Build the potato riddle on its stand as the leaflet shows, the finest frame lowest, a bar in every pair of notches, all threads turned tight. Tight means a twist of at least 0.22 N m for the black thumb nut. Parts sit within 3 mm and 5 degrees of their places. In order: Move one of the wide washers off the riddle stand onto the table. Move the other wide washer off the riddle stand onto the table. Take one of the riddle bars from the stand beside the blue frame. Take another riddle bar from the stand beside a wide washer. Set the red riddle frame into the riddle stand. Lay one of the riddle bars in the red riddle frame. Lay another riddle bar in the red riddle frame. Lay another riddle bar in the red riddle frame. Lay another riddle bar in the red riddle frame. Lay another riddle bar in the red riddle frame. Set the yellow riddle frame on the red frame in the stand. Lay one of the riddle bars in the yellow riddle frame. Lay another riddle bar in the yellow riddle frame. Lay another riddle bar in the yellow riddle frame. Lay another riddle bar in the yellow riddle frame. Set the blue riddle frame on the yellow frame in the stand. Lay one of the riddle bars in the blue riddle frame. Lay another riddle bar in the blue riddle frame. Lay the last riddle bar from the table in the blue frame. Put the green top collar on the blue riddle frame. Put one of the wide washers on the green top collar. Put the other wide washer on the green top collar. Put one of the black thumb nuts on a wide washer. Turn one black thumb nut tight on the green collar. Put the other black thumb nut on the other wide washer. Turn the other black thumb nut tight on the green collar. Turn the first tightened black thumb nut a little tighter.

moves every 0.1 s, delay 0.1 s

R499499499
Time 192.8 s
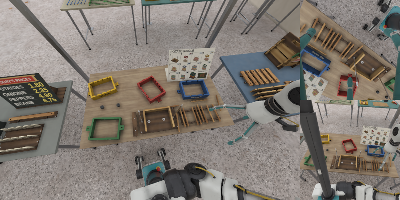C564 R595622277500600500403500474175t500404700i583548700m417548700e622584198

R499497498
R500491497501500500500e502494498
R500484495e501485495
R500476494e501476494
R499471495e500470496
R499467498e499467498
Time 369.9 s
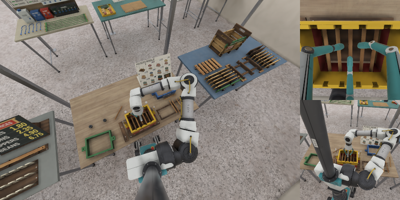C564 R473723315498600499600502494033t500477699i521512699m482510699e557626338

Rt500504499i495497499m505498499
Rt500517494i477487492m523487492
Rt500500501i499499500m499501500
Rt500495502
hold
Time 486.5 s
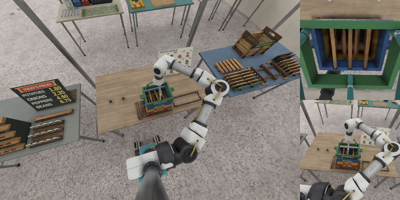C564 R513693361498600497597501476175t500397696i587552696m427544701e594623324

Rt500498499m447521471
hold
hold
R499511498i531498486
R500523498
R500522498m447520471
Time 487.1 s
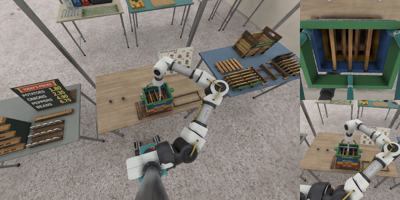C564 R513697361498600497597501476175t500398696i587551697m426544701e594625324

R500511499
Rt500497499i532499485
hold
hold
R500497499501500498500i533499484
R500492499501500496500t500497499
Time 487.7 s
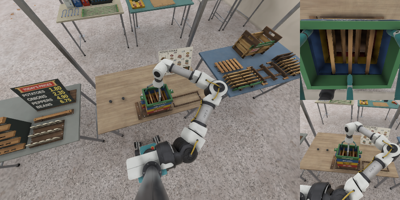C564 R513700361498600497597501476175t500398696i587551697m425542701e594626325

R500487499502501496500m448522471
R499484499502501496500i534499484
R499486498
Ri535499484
Ri535500483
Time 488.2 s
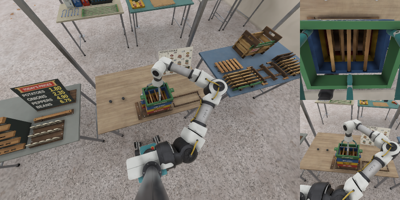C564 R513695361503600498597497475175t500398696i587551697m426543701e592623325

hold
R499498499t500496499
hold
Rt500496498
Ri536500482
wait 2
R499496499499499500500
R499504499
R499516499t500495498e502506501
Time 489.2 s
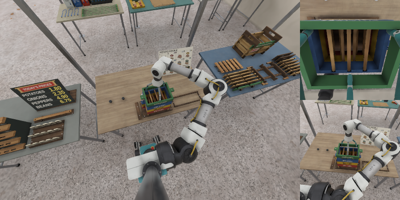C564 R513695362503600498597497476175t500398696i588551697m426543701e592623325

R499521498i537500481
R499514499m448522471
hold
hold
hold
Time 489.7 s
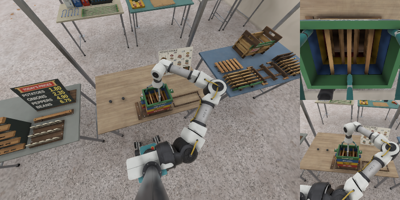C564 R513701361502600497597498475175t500398696i589552696m426542701e592625325

Ri535498482
hold
Ri534498483m448523471
Rt500494497i534497483
Rt500503502i508496499m487505494
Rt500510503i494494503m502499497
Rt500511503i490493504m505498498
Rt500510501i488493503m505499500
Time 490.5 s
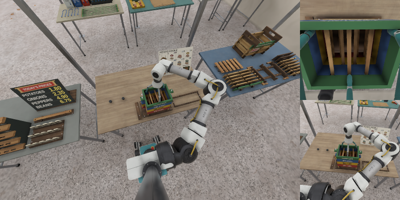C564 R513701361502600498597497475169t500407699i584547698m428541699e592625325

Rt500510500i492497501m505498500
R500499498500500500500t500512500i492496500m502499500
Rt500505500i491494500
Rt500504500i495497500
Rt500501500i499500500m501499500
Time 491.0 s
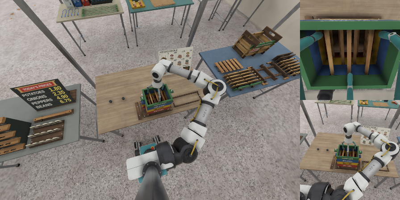C564 R513701361502600497597497475146t500420699i570540699m432539699e592625325

Rt500515502i484491503m517490503
Rt500501500i498499500m500500501
hold
Rm491505498
hold
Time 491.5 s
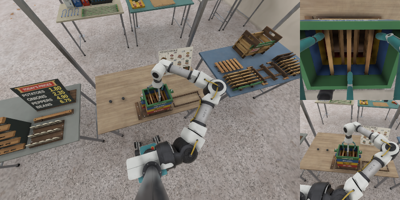C564 R513701361502600497597497475142t500423699i567539700m433539700e592625325

hold
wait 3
R499493499
R499483499
R500472500
R502466502
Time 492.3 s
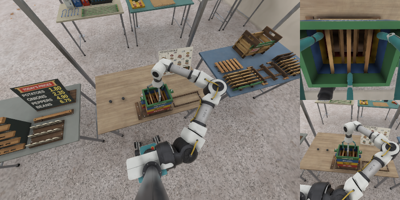C564 R513696361502600498597497475143t500422699i568539699m433539699e592623325

R505470506
R509481512
R510492513
hold
R503499503
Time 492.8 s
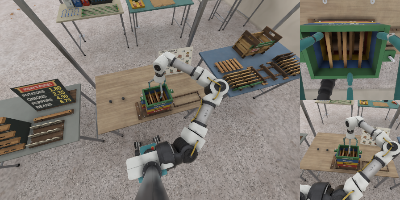C564 R517689366502600497597497475143t500422699i568539699m433539699e592622324

hold
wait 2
Rt500497500i502501500m498501500
Rt500491501i507504501m493504501
Rt500486501i512507501m488507501
Rt500486500i512507500m487507500
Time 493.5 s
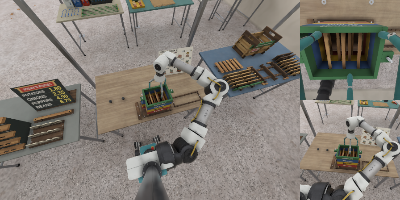C564 R517689366502600497597497475162t500412700i576544700m424544700e592622324

Ri508504499
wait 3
Rt500504499i495498500m504498500
Rt500508501i490495502m510495502
Rt500526506i477487506m523487506
Rt500526505i477487505m523487505
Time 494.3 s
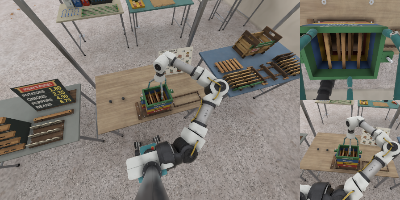C564 R517689366502600497597497475164t500411700i576544701m424544701e592622324

Rt500525504i477486504m523487504
Rt500517501i484490501m516491501
Rt500514499i488493499m512493499
Rt500510498i491495498m509495498
Rt500509498i492496498m508495498
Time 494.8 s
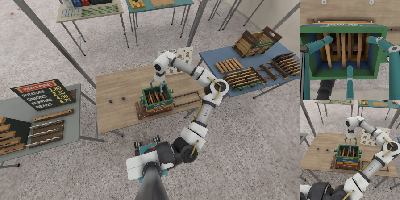C564 R517689366502600497597497475091t500448705i544526705m455526705e592622324

Rt500510497i492496497m508495497
Rt500510497i493496497m507496497
Rt500509497i493496497m507496497
Ri496497498m505497498
hold
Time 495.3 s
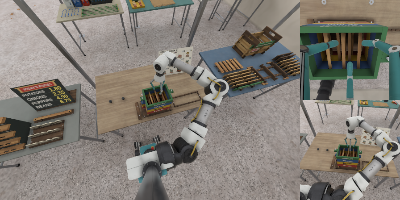C564 R517689366502600497597497475062t500463700i532519700m467519700e592622324

hold
R499498498
R498498498
hold
hold
hold
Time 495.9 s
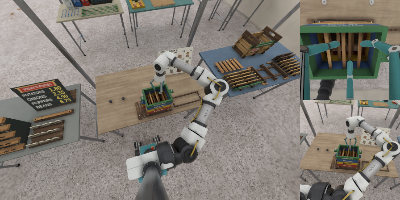C564 R517689366502600497597497475059t500464700i531518700m469518700e592622324

hold
R504499509t500499485i501501485m499501485
R509499522t500505470i496498470m504498470e499501501
R515499537t500506472i495497472m504498472
R519499547t500509484i493496484m506496484
R522499553501500500500t500499500i501501500m499501500
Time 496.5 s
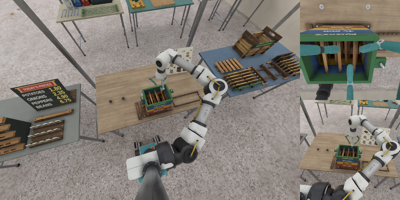C564 R521689377502600497597497475044t500472668i524514669m475514669e590622325

R524499557t500508496i491495495m509495495
R525503557t500504499i497498499m503498499
R523510556502501500500t500501498i499499498m501499498
R520525548t500500501i500500501m500500501
R516540539t500509496i489494495m511494495
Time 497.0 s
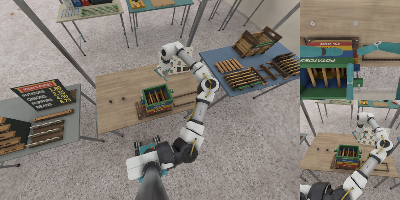C564 R532693402501600497597498474036t500475667i521512667m479512667e582627331

R512553526502500500500t500502500i498499500m502499500e492526510
R507559517t500504499i496498499m504497499e497529507
R504562509502500501500t500497502i505503503m495503503e500530507
R502564504e501531505
R501565501
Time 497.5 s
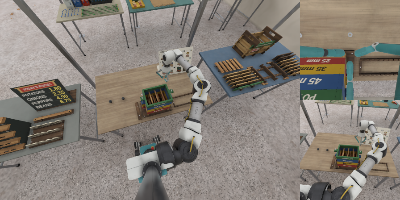C564 R535719411501600498597499474028t500479667i517510667m482510667e580639334

R499564499501501501500
R499564498
R499563498
R500558498502500500500
R500551498
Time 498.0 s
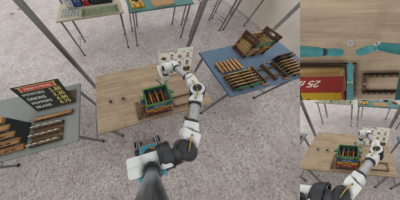C564 R535747411500600499596500474030t500479667i518511668m481511668e579652336

R499541498
R499531498
R499518499
hold
hold
